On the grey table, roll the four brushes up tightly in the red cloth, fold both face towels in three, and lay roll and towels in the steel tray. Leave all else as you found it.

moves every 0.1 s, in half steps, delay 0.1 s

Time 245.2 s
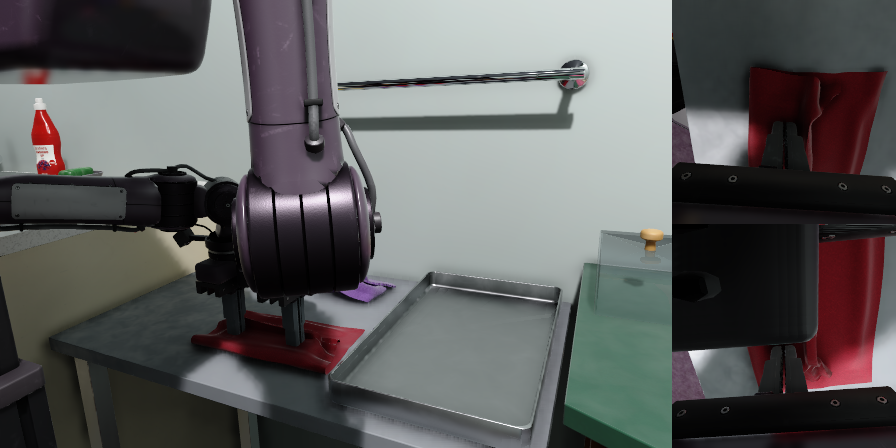C514 R482593427500600500547500588003e495525339 L457593439500600500547500588002e381525394

hold
L500502498
R499500496 L497502497
R497500495 L497502495
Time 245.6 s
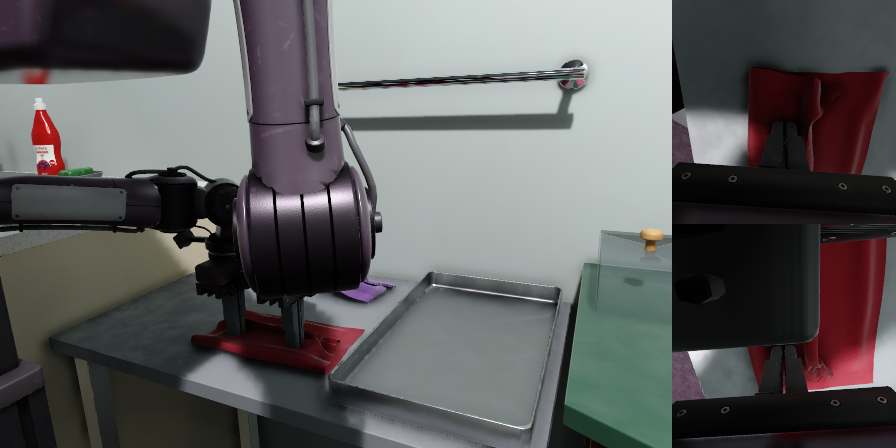C514 R482593427500600500547500588003e495525339 L457594439500600500547500588002e381525394

R496500493 L496502493
R496498493 L496502491
R496500491 L494502489
R495502489 L493502487
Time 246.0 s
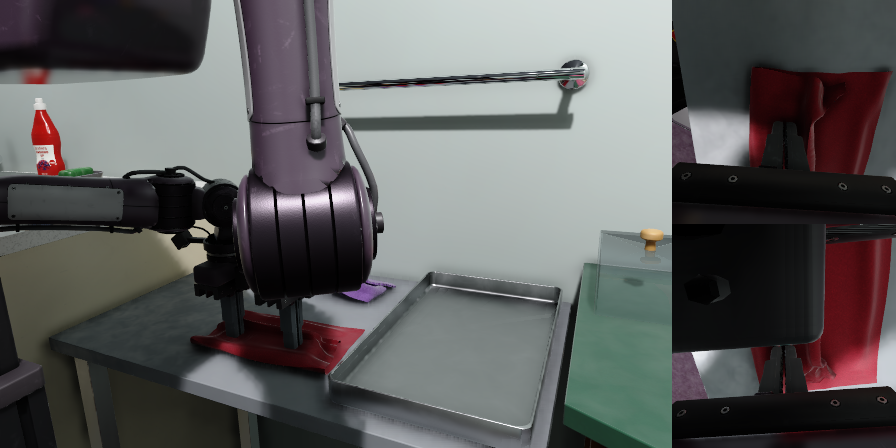C514 R482594426500600500547500588003e495525338 L457594438500600500547500588002e380525393

R495502487 L493502487
R493502487 L493502485
R493502487 L490502484
R493500485 L490504484
